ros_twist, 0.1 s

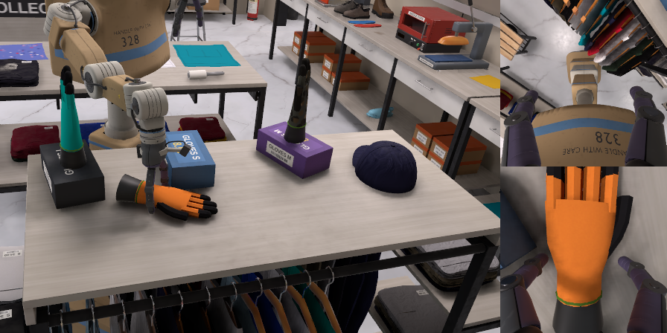R 547 -548 27, 15 -5 -99, 31 -94 9, 100, tips 0 -59 146, 0 58 146. L 284 -6 278, 0 0 -100, 0 -100 0, 126, tips 0 75 146, 0 -74 147. Camera 1145 -1428 747, -33 80 -50, 89 44 10

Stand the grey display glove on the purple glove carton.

right_twist: {linear: {x: 0.000, y: 0.000, z: 0.000}, angular: {x: 0.00, y: 0.00, z: 0.00}}
right_gripper: {position: 0.089}
right_thumb: {thumb_x: 0.000, thumb_y: 0.030, thumb_z: 0.000}
right_index: {index_x: 0.000, index_y: -0.032, index_z: 0.000}
left_twist: {linear: {x: 0.000, y: 0.000, z: 0.000}, angular: {x: 0.00, y: 0.00, z: 0.00}}
left_gripper: {position: 0.126}
left_thumb: {thumb_x: 0.000, thumb_y: 0.000, thumb_z: 0.000}
left_index: {index_x: 0.000, index_y: 0.000, index_z: 0.000}
